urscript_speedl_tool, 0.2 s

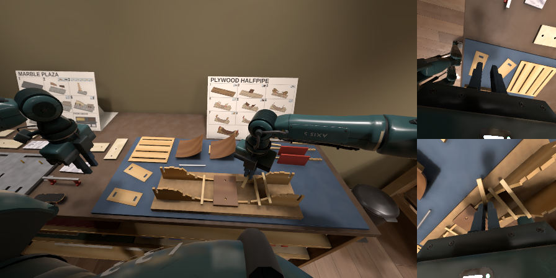R 139 435 312, 0 100 0, 84 0 -54, 7. L -361 370 292, 0 100 0, 6 0 100, 18. Base. Head 15 41. Camera 1383, 0 66 75, 100 0 0

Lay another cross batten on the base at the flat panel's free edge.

speedl(in_tool([-0.070, 0.030, 0.013, 0.01, 0.03, -1.06]), a=5) # right
rq_move(255) # right
speedl(in_tool([0.000, 0.000, 0.000, 0.00, 0.00, 0.00]), a=5) # left
rq_move(213) # left
set_base([0.000, 0.000, 0.00])
set_head([0.00, 0.00])
